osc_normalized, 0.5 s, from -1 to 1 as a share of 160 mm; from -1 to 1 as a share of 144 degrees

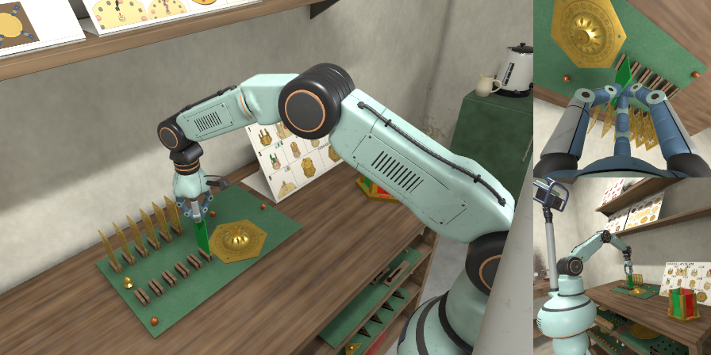R 619 175 964, 0 0 -100, -2 100 0, 0, tips 0 -8 146, 5 5 146, -6 5 145. Base. Camera -53 526 1587, 61 -55 -57, -69 -72 -5

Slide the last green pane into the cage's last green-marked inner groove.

[-0.021, -0.063, 0.058, 0.000, 0.000, 0.004, 0.76, 0.000, 0.000, 0.000, 0.007, -0.012, -0.003, -0.005, -0.007, 0.002, 0.000, 0.000, 0.000]
